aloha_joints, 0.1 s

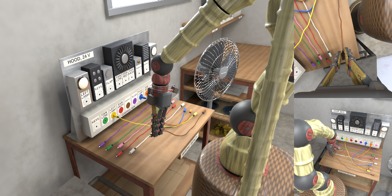R joints -6 -20 32 126 12 41 -77, 360 74 132, 3 14 -99, -96 27 0, 11. Torso joints 169. Camera -63 692 679, 53 -71 -47, -81 -58 -4
[-0.111, -0.352, 0.551, 2.191, 0.203, 0.711, -1.337, 0.09, 0.169]

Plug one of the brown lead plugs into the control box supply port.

[-0.024, -0.331, 0.490, 2.121, 0.176, 0.809, -1.225, 0.00, 0.169]
